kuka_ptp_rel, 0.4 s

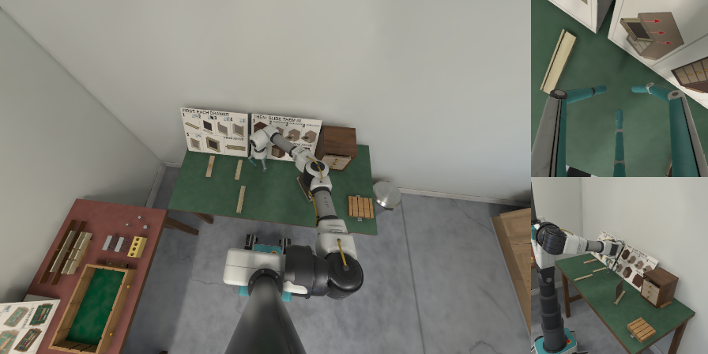R joints 72 -1 -93 43 -102 75 -46, 601 98 54, 0 -1 -100, 4 -100 1, 55, tips 0 -34 199, 29 17 200, -29 17 200. Torso joints 478. Base. Camera 37 -7 1180, 39 5 -92, 12 -99 -1

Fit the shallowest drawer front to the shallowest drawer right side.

PTP_REL {A1 0.03, A2 0.47, A3 0.02, A4 0.63, A5 0.03, A6 -0.06, A7 0.14}
GRIP(55.5)
SET_base({forward -0.2, left 115.7, turn_left 0.09})
